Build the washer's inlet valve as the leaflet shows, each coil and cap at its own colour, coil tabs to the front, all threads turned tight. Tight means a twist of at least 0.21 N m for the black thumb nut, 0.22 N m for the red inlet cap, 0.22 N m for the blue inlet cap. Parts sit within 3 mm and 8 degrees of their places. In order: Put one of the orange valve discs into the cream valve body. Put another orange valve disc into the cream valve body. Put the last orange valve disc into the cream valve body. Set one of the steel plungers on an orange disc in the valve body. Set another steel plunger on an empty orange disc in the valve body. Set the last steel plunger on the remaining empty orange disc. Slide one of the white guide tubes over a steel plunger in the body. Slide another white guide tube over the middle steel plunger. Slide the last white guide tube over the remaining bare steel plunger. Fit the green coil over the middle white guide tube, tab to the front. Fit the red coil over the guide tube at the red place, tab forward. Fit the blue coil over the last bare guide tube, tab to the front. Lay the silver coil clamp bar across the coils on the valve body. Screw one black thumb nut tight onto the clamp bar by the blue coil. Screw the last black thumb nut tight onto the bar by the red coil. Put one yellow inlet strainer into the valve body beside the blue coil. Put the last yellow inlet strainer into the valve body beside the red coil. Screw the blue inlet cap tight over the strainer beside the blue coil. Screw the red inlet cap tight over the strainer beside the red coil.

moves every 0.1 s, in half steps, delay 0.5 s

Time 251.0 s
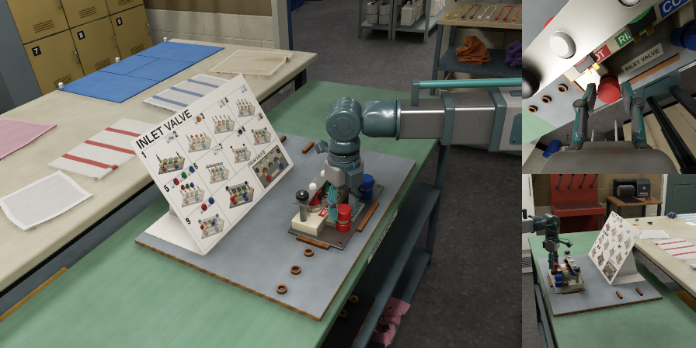C533 R532658451500600500584500554042e556600445

R500500500500342500500
R500500500502340501500
R500500500502340501500
R500500500500342500500
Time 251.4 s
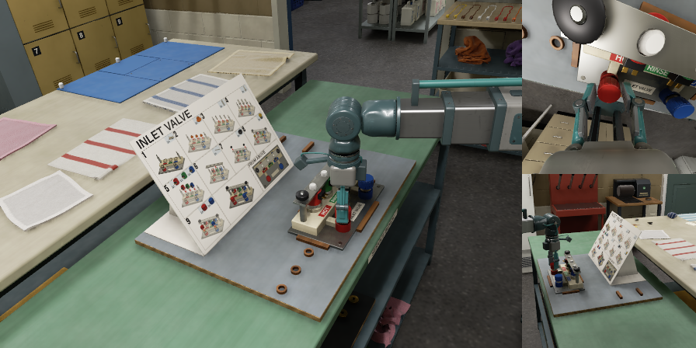C533 R532658451500600500511500599042e556600445

R500500500500342500500
R499500502500342500500
R500500500500340500500
R500500500500340500500
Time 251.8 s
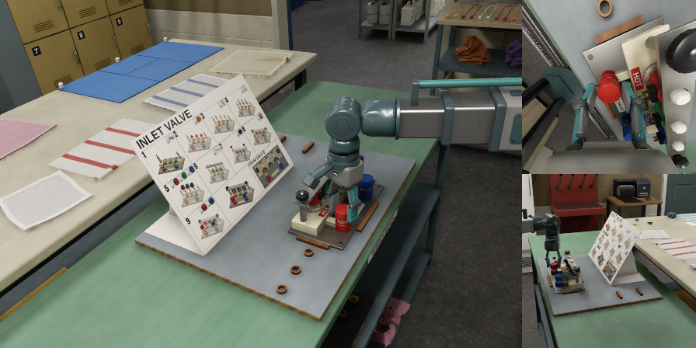C533 R532658451500600500430500571042e556600445

R500500500500346500500
R500500500500376500500
R500500500500414500481
R500500500500466500500
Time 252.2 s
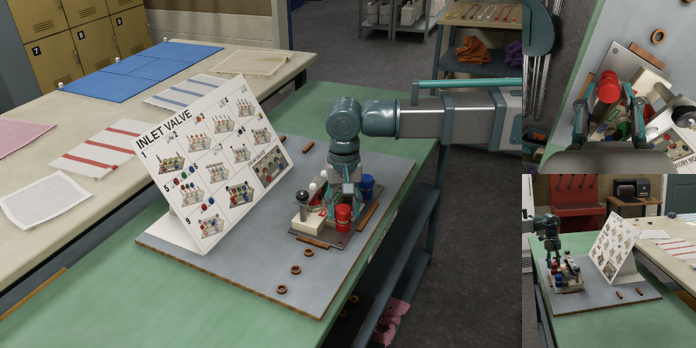C533 R532658451500600500400500490042e556600445

R500500500500512500500
R500500500500568500500
R500500500500612500500
R500500500500642500500
